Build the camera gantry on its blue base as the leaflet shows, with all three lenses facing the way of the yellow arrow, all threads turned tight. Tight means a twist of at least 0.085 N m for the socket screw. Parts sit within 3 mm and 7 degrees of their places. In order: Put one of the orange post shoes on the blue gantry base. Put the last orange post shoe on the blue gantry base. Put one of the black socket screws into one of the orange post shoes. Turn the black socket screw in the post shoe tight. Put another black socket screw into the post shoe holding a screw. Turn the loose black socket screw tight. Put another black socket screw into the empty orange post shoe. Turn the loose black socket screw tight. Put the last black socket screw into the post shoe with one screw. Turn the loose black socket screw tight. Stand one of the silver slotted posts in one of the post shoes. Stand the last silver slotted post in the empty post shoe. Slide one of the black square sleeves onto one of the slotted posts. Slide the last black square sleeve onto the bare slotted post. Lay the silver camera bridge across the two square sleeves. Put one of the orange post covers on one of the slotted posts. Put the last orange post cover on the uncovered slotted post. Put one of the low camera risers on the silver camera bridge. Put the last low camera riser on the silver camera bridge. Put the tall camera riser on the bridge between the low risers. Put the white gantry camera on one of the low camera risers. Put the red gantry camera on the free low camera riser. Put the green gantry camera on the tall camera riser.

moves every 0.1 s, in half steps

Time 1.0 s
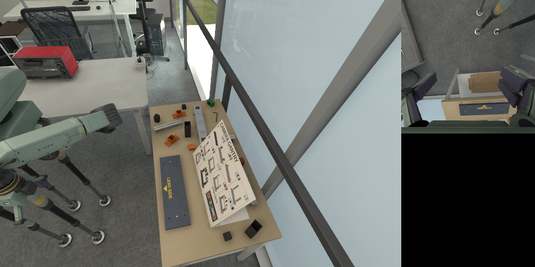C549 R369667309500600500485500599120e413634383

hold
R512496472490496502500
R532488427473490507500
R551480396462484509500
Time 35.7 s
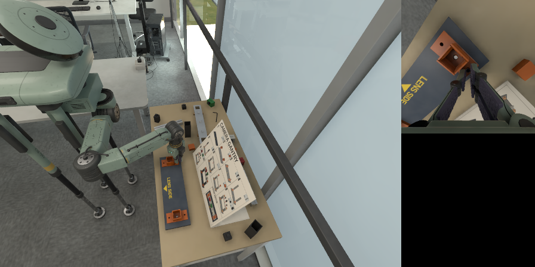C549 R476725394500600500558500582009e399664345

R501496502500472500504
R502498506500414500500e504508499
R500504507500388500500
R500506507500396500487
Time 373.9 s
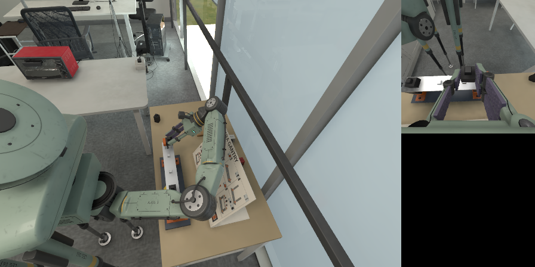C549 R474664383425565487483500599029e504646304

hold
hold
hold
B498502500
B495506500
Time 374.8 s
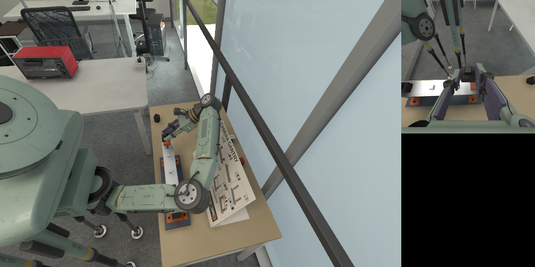C549 R468664389425565487483500598029e498646310

B479528500
B476532500
B474534500
B472537500
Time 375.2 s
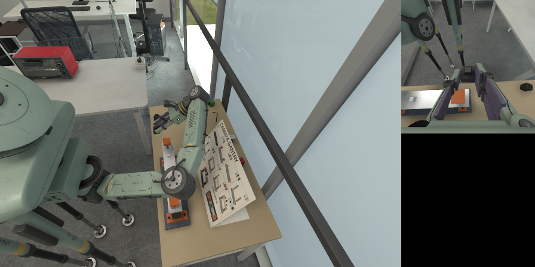C549 R456664401425565487483500598029e486646322

B471539500
B469541500
B468541500
B467543500
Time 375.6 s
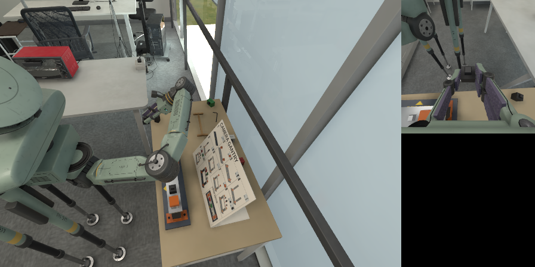C549 R440664416425565487483500598029e470646338

B468543500
B469543500
B469542500
B470540500
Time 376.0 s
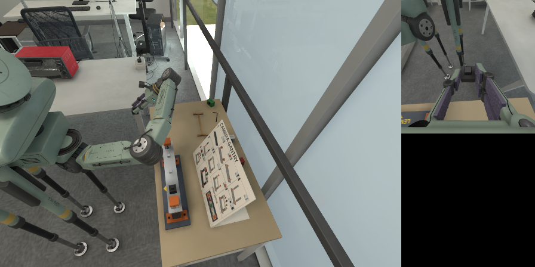C549 R423664433425565487483500598029e453646355

B471538500
B473536500
B474534500
B476531500
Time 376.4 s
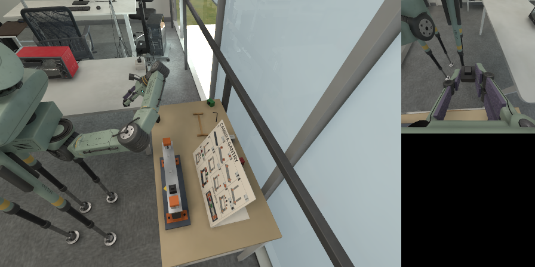C549 R408664447425565487483500598029e439646369

B480527500
B483524500
B486519500
B488515500
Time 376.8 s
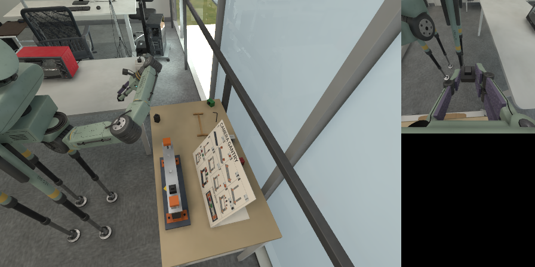C549 R399664457425565487483500598029e429646378

B492510500
B495506500
hold
hold
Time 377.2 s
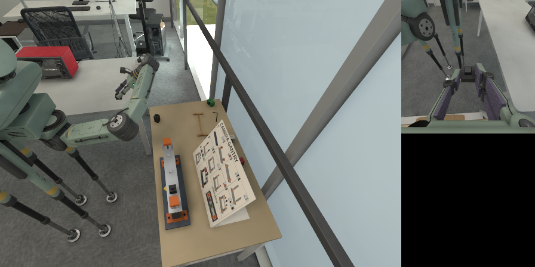C549 R396664459425565487483500598029e426646381

hold
hold
hold
R515490546516510499500e513530518
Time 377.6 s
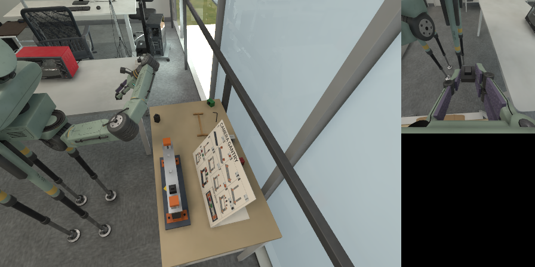C549 R396664459425565487483500599029e427646381

R530480591533522499500e517538532
R541472615540528499500e515534539
R547466619545530498500e513538540
R555456620549532500500e511534541
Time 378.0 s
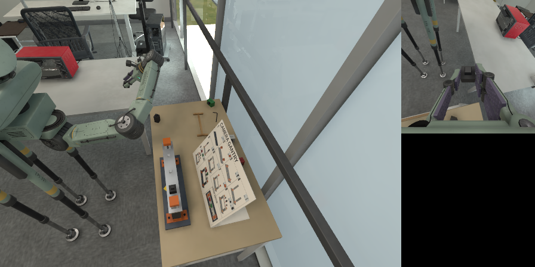C549 R404658482426565519500473596029e430654389

R563450617549532500500e510540542
R568442611547532501500
R573440605546534502500
R582436596547534504500
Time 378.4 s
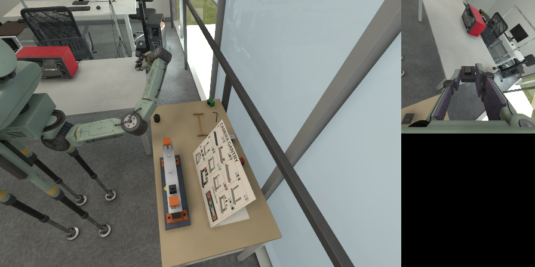C549 R418647506434551555522443579029e431660399

R589434589547534504500
R596434582545536505500e499516523
R602434573543536506500e498512526
R610438562543538506500e500518527
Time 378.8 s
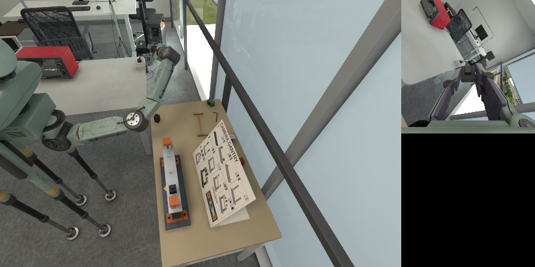C549 R438632525449526582541423549029e430662407

R618444557543540509500e499522530
R628454547542540512500e497530534
R632466539541542513500e496534537
R638484533539544514500e495538538
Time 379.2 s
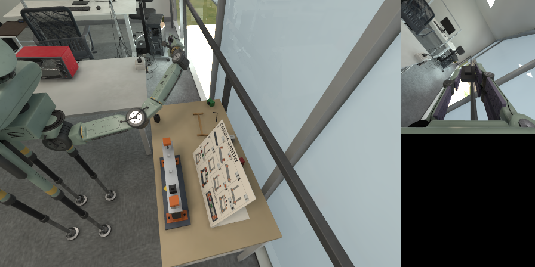C549 R465623536474495597556418511029e429667415

R634502528537542518500
R635528525535542522500
R626554527533542526500
R608576532532542531500
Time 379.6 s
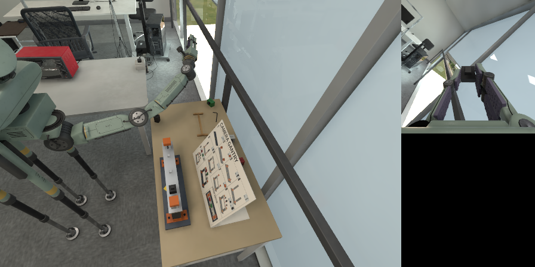C549 R492628542506469595566430473029e426677427

R587592541531540534500
R560594551531540537500
R536588555529542541500
R517558542519536533500
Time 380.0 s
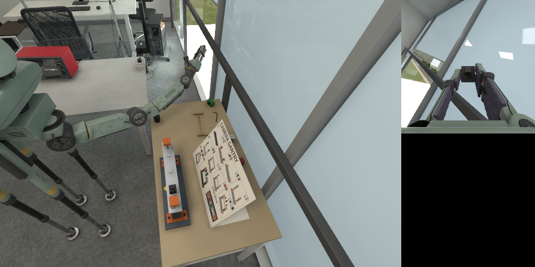C549 R506647553542456580569459441029e415691444

R504528524509526523500
R499506513507520520500
R496500512507520517500
R496498512507522517500
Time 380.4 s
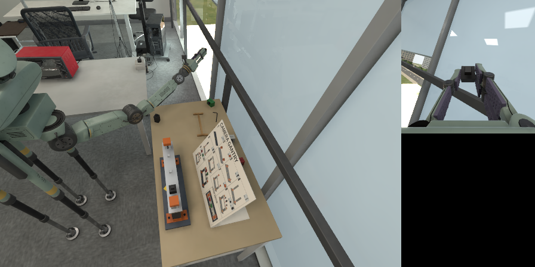C549 R506650557561460568563473428029e406696453

R495502511505520518500
R491498501503520518500
R490488492501520516500
R491484487499518516500
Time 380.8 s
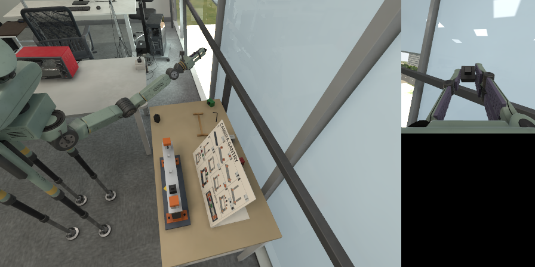C549 R505649557575467558555482419029e393693465

R490482485499518516500e443470545
R491484484500520517500e441454544
R486484483499522520500e440448540
R476470451498530528500e424448541
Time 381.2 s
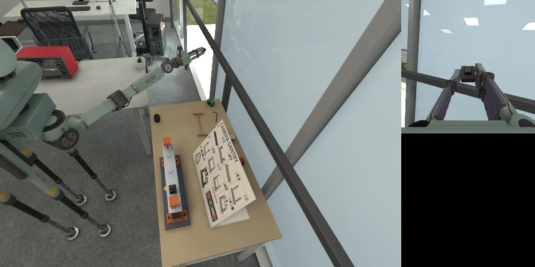C549 R503647555584476549547486413029e381685473

R464458413496540539500
R454462388495544545500
R448470373496542547500
R448486370497536544500
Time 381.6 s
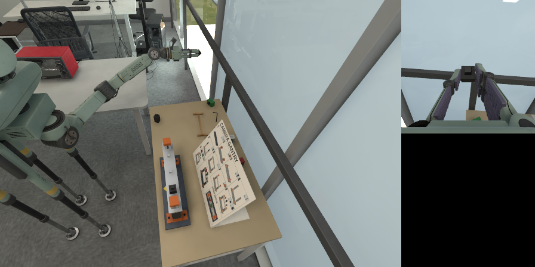C549 R494640533597508521522494403029e364675480

R445494365497534544500
R442502365498532543500
R439510367499530540500
R433518373500528539500
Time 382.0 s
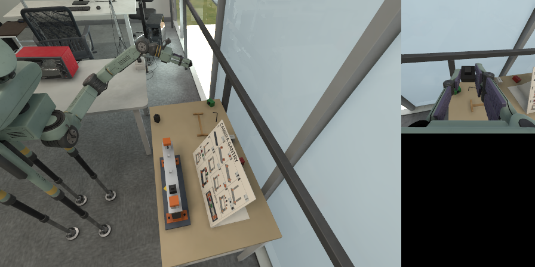C549 R482641504592538499501495400029e352666481

R429524374503528539500
R423528376503526539500
R420532383505524538500
R416536388506524540500
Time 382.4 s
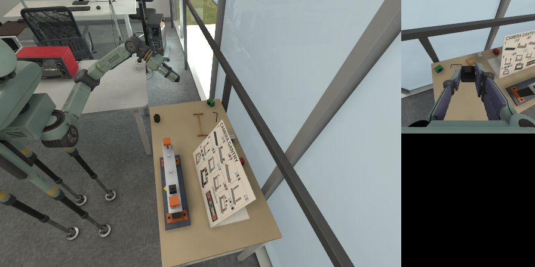C549 R466648477577563485485495401029e344659481

R410540389506524540500
R404542398508524539500
R405542406508524539500
R408540418508520536500
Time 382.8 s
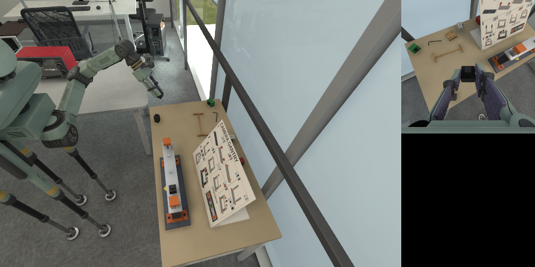C549 R449657457555581479472494404029e337654479

R424532436508516529500
R456516465504510517500
R486504488
R500498497
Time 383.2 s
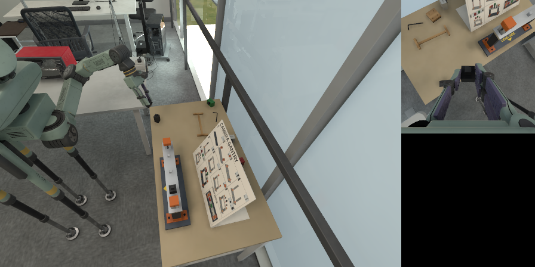C549 R435663446538590478465492407029e335651478

R502496499500502500500
hold
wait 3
R502498499
hold
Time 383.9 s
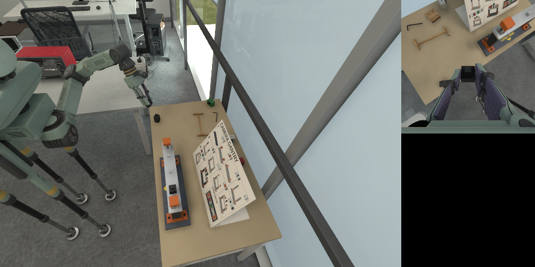C549 R436663445538590478464492407029e335651478

R502498499
hold
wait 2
B503501500
B510505500
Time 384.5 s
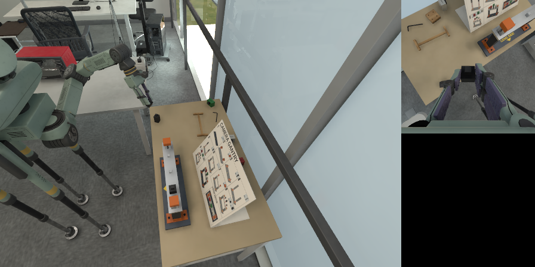C549 R436662446538590478464493407029e336651479

B521510500
B531515500
B541520500
B549524500
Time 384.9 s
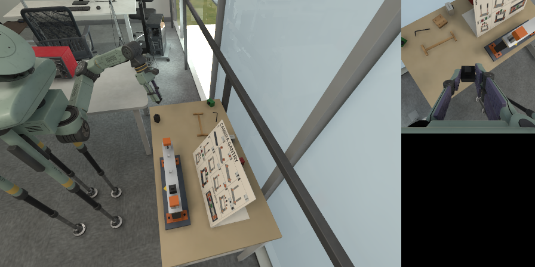C549 R450662455538590478464493407029e347651486

B555526499
B557527499
B558528500
B557528500
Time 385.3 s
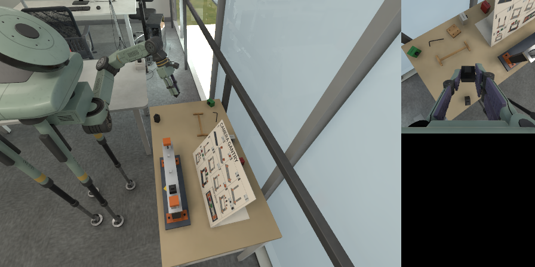C549 R473662470538590478464492407029e370651502

B553526500
B547523500
B541520500
B531515500
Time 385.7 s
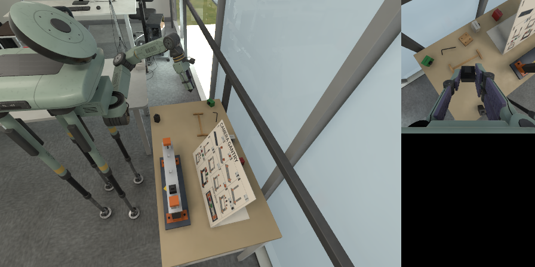C549 R492663483538590478464492407029e390651515

B522511500
B511505500
hold
hold
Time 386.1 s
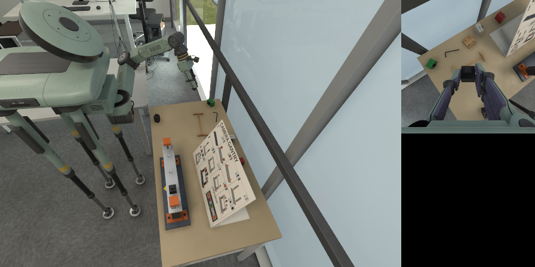C549 R495662485538590478464492407029e395651519

hold
hold
hold
hold
